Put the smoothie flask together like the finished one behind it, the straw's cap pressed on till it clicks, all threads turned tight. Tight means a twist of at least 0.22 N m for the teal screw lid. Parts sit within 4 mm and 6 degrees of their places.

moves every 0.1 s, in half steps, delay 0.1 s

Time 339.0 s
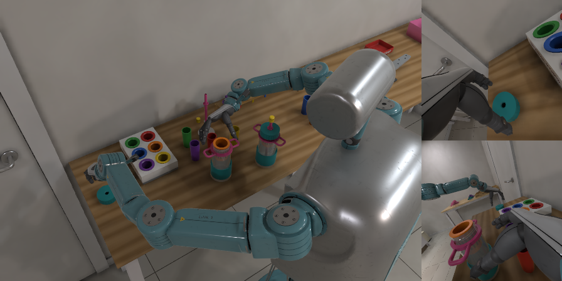C545 R510728480508547412400500491096t515489623i521605624m504606625e595683512 L409744443500600499582500443092t515506625i521400626m504398625e471686370

R505528448 L500546500t500498500m500502500
R505526450 L498532500t500495501i500502501m500503501
R502520460 L500516500t500501500i500499500m500501500
R502516472 Lt500498500i500502500m500502500
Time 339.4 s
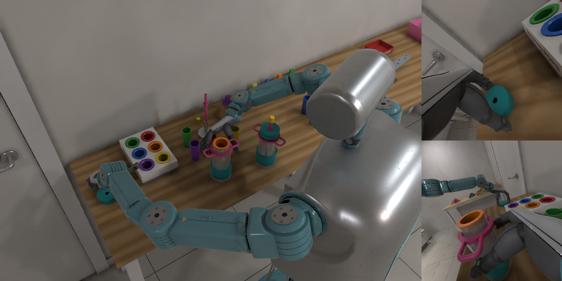C545 R511733470509548412401500490096t515489623i521605624m504606625e596685512 L409753442500600499582500443085t515501626i521402626m504401626e472689372

R503510484 Lt500494500i500504500m500503500
Lt500492501i500505501m500503500
Lt500505499i500497499m500499500
hold
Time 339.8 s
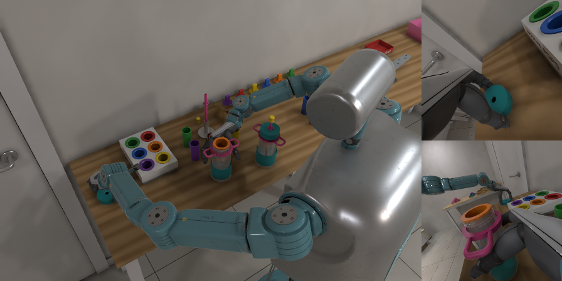C545 R511735467509548412401500490096t515489623i521605624m504606625e596686512 L409753442500600500582500443076t515496626i521406627m504404626e472689372

Rt500502501i500495501m500496500 Lt500504499i500497499m500503500
Rt500507501i500489501m500491500 Lt500494500i500505500m500509500
Rt500512501i500486500m500487500 Lt500490500i500511500m500512500
Rt500512501i500489500m500487501 Lt500491500i500511500m500512500
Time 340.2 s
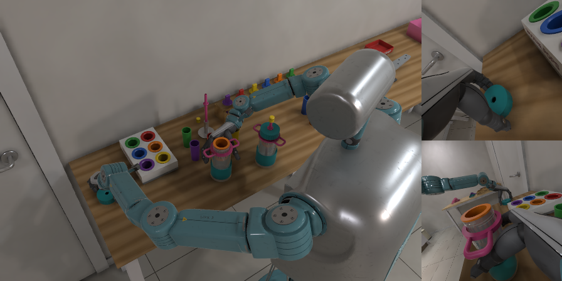C545 R511735467509548412401500490090t515492624i521596626m504599625e596686512 L409753442500600500582500443076t515498625i521406626m504409626e472689372

Rt500509500i500489500m500487500 Lt500491500i500510500m500505500
Ri500487500m500488500 Lt500503500i500503500m500500499
Rt500503498i500488500 Lt500497500m500502500
Rt500508499i500503500m500503500 Lt500485499i500508499m500507499
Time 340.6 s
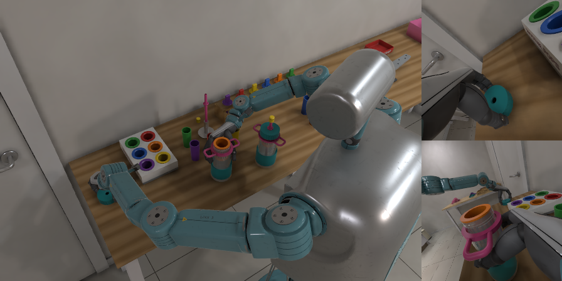C545 R511735467509548412401500490063t515504625i521581625m504584625e596686512 L409753442500600500582500443066t515495625i521414626m504414625e472689372

Rt500505501i500499500m500499500 Lt501473497i499515499m500510499
Rt501515500i500490499m500494499 Lt502471496i499517498m500510498
Rt501523498i500479497m500488498 Lt502470496i499519498m500513498
Rt502527497i499479496m500489498
